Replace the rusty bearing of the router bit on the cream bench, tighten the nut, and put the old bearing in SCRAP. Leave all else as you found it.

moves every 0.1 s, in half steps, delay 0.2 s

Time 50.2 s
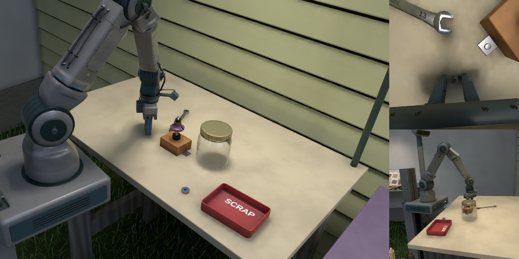C531 R477693550500600499517499402026e463561500

R504402495500522500500
R515396487500526500500
R527402477500526500500
R547420463500526500500
R564438451499526502500
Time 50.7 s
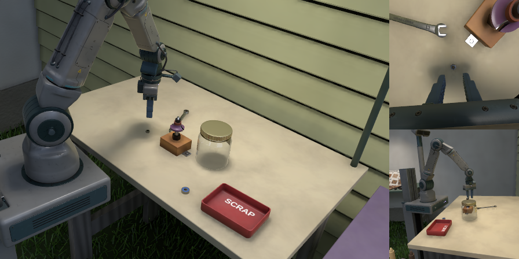C531 R480669548501600500499500400031e450551487

R576462439499524502500
R582486437500524500500
R572516444500524500500
R557540456500520500500
R532548475500512500500
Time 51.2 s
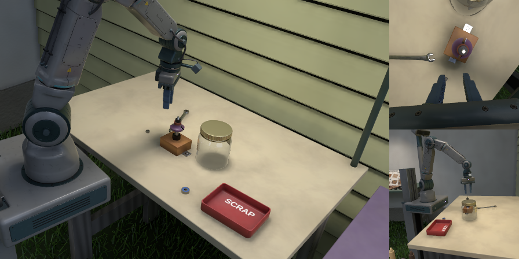C531 R498657533500600500475500403031e450549479

R509540491
R498522499
hold
R500500500
R500498500500500500468
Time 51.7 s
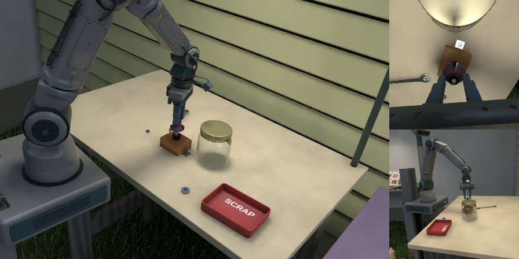C531 R503667528500600500468500405031e456552480

hold
R500500500
hold
hold
hold
R500480500
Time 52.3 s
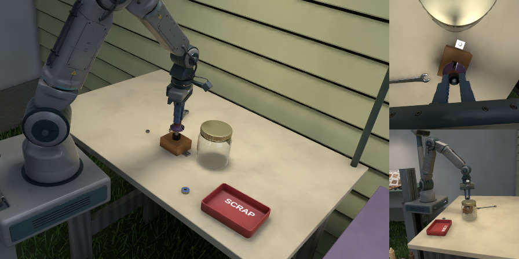C531 R503667528500600500468500405017e456552480

R498462504
R484454519
R469458541
R451476565
R439496580
